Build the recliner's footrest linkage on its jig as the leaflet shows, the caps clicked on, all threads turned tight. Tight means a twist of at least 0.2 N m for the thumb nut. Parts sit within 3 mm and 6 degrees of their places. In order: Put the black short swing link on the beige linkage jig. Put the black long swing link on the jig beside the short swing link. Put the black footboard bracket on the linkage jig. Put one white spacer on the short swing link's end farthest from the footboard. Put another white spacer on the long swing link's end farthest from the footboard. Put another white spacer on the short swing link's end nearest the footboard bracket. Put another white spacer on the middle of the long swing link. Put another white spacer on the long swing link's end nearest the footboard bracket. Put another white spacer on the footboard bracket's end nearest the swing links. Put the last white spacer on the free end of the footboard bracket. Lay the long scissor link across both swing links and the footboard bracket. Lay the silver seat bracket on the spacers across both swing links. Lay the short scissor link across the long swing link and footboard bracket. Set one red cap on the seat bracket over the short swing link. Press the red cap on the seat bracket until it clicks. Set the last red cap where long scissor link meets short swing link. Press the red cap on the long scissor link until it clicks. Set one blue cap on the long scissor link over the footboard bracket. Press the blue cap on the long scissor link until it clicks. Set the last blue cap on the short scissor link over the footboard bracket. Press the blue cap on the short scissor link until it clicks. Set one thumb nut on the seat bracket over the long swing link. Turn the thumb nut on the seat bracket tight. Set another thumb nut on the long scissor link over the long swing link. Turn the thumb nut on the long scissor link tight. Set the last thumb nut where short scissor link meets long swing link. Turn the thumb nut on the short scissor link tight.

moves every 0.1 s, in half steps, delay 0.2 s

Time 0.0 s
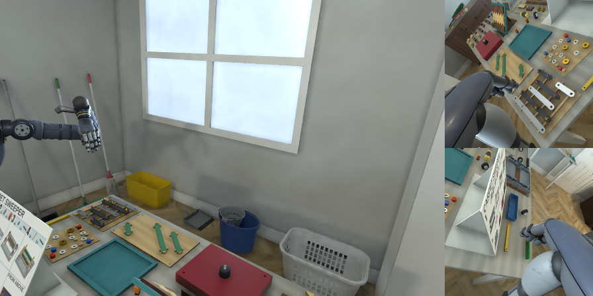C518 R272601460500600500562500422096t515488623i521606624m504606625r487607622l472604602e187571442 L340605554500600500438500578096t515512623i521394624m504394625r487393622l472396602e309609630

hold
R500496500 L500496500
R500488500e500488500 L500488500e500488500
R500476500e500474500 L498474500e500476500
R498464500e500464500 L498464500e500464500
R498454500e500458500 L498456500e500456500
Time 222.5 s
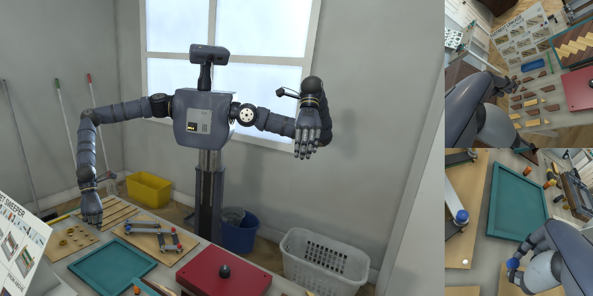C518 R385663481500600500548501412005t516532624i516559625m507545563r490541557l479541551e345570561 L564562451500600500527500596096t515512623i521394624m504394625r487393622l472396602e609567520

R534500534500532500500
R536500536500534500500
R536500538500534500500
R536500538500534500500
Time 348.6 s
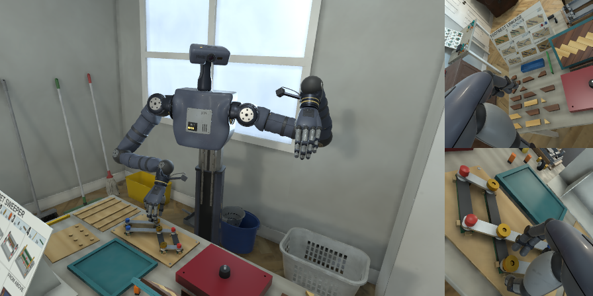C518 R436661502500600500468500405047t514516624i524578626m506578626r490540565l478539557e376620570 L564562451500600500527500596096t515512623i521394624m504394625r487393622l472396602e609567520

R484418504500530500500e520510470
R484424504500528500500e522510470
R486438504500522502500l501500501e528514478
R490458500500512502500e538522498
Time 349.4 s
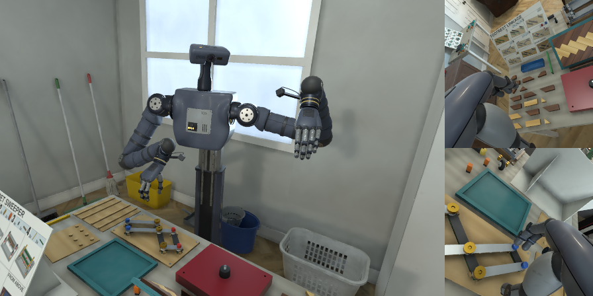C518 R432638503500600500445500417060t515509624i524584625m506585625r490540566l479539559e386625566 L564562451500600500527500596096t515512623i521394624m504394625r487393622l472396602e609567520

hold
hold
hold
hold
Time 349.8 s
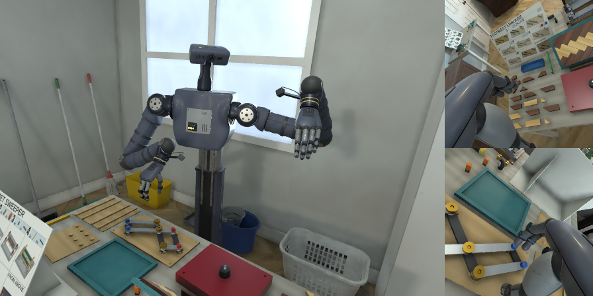C518 R432638503500600500445500417060t515509624i524584625m506585625r490540566l479539559e386625566 L564562451500600500527500596096t515512623i521394624m504394625r487393622l472396602e609567520

hold
hold
hold
hold
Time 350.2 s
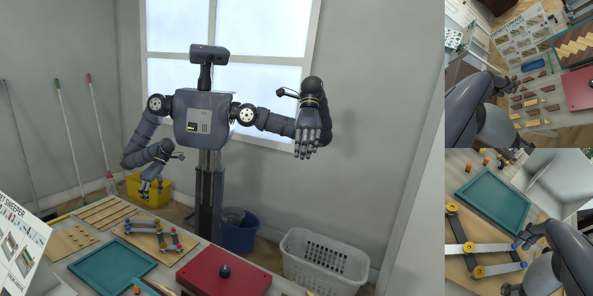C518 R432638503500600500445500417060t515509624i524584625m506585625r490540566l479539559e386625566 L564562451500600500527500596096t515512623i521394624m504394625r487393622l472396602e609567520

done
